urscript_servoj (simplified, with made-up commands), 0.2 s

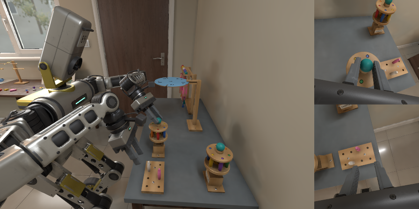R joints 102 61 -83 124 -97 90 64, 427 -222 153, 40 0 -92, 0 -100 0, 34. L joints 95 23 -80 114 -123 81 68, 474 -28 183, 66 -30 -70, -41 -91 0, 26. Torso joints 237. Base. Camera 527 -586 513, -9 90 -42, 100 9 -1
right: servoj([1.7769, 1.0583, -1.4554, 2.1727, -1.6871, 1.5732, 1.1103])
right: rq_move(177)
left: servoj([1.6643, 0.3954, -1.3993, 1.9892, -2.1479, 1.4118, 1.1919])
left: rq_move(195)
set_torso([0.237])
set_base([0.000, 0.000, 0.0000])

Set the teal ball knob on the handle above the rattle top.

left: servoj([1.6631, 0.3953, -1.4007, 1.9885, -2.1485, 1.4109, 1.1919])
left: rq_move(161)
